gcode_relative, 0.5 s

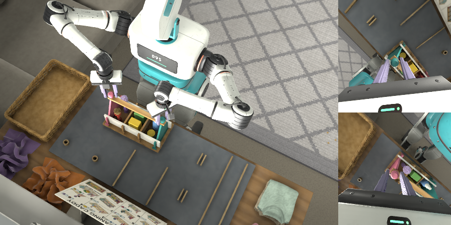R 338 -136 215, 0 0 -100, -52 86 0, 38. L 331 136 215, 0 0 -100, 86 -51 0, 38. Base. Camera 904 443 1583, -40 -20 -89, -49 87 3

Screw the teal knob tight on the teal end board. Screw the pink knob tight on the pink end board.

T1 G91 G1 X0.1 Y0.1 Z-0.2 A-0.1 B-0.1 C59.3 S38.5
T2 G91 G1 X0.4 Y-0.3 Z0.0 A0.0 B0.4 C59.1 S38.5
